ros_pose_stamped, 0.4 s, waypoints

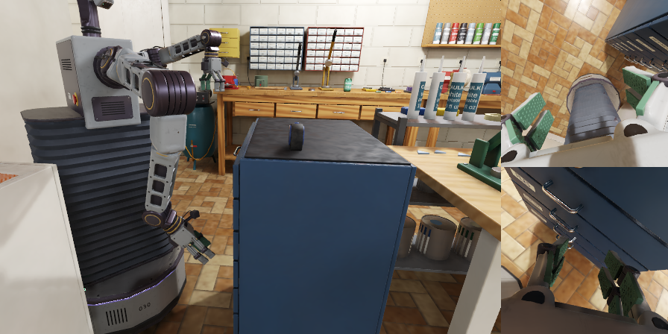R 166 -508 481, 59 -22 -78, -35 -94 0, 60. L 505 -53 986, 0 0 -100, 0 -100 0, 112. Camera -257 -1249 1091, 61 72 -33, 77 -64 2
right_pose: {position: {x: 0.1663, y: -0.5081, z: 0.4810}, orientation: {x: 0.929, y: -0.165, z: 0.326, w: 0.059}}
right_gripper: {position: 0.0602}
left_pose: {position: {x: 0.5047, y: -0.0528, z: 0.9859}, orientation: {x: -1.000, y: 0.000, z: 0.001, w: 0.001}}
left_gripper: {position: 0.1120}

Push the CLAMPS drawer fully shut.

right_pose: {position: {x: 0.1491, y: -0.4942, z: 0.4884}, orientation: {x: 0.929, y: -0.164, z: 0.326, w: 0.059}}
left_pose: {position: {x: 0.5048, y: -0.0530, z: 0.9859}, orientation: {x: -1.000, y: 0.000, z: 0.001, w: 0.000}}
